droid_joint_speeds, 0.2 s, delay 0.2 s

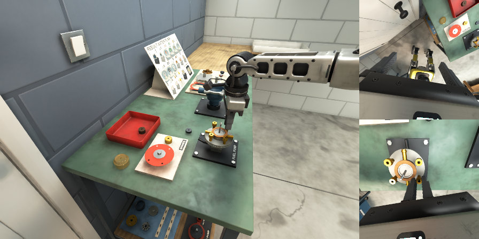R joints 107 62 -116 87 -82 79 -36, 470 -387 102, 0 0 -100, 85 -53 0, 15. L joints 156 22 -124 77 -33 104 -136, 380 136 457, 0 0 -100, 0 -100 0, 110. Torso joints 432. Base. Head -25 36. Camera 119 -37 460, 73 -34 -59, -42 -91 0

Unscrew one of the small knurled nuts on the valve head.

[-0.11, 0.02, 0.16, 0.00, -0.06, 0.06, -2.16, 1.00, 0.00, 0.00, 0.00, 0.00, 0.00, 0.00, 0.00, 0.00, 0.000, 0.000, 0.000, 0.00, 0.00, 0.00]
